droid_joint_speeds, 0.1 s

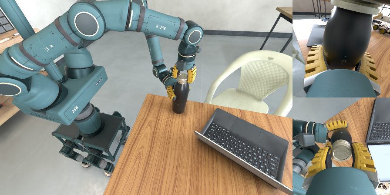R joints -35 71 -18 49 -1 70 136, 651 125 230, 0 0 -100, 95 -32 0, 46. L joints 21 60 6 103 118 52 -3, 654 123 123, 74 -64 -22, -66 -75 0, 69. Torso joints 114. Camera 660 -392 609, -26 66 -71, 95 30 -7

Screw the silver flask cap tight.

[-0.05, 0.06, -0.13, -0.08, 0.13, 0.06, 0.66, 0.58, 0.00, 0.01, 0.00, -0.01, 0.00, 0.00, 0.01, 0.32, 0.000]
